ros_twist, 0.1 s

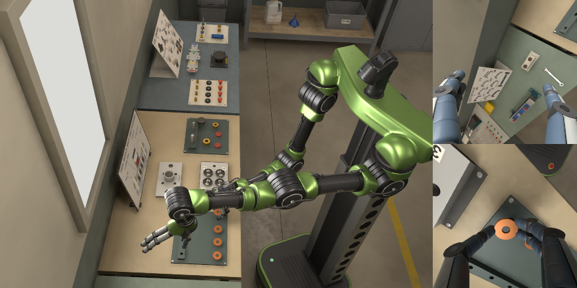R 514 -182 902, 0 0 -100, -38 93 0, 31, tips 0 -24 145, 12 24 147, -12 24 146. L 846 161 1351, 49 -4 -87, -87 -1 -49, 126, tips 0 75 145, 12 -74 147, -12 -74 147. Base. Camera 972 828 2561, -27 -63 -73, -93 35 4

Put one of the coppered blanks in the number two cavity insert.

right_twist: {linear: {x: -0.033, y: -0.200, z: 0.056}, angular: {x: 0.00, y: 0.00, z: 0.00}}
right_gripper: {position: 0.016}
right_thumb: {thumb_x: 0.000, thumb_y: 0.000, thumb_z: 0.000}
right_index: {index_x: 0.000, index_y: 0.000, index_z: 0.000}
right_middle: {middle_x: 0.000, middle_y: 0.000, middle_z: 0.000}
left_twist: {linear: {x: 0.000, y: 0.000, z: 0.000}, angular: {x: 0.00, y: 0.00, z: 0.00}}
left_gripper: {position: 0.126}
left_thumb: {thumb_x: 0.000, thumb_y: 0.000, thumb_z: 0.000}
left_index: {index_x: 0.000, index_y: 0.000, index_z: 0.000}
left_middle: {middle_x: 0.000, middle_y: 0.000, middle_z: 0.000}
cmd_vel: {linear: {x: 0.000, y: 0.000}, angular: {z: 0.00}}
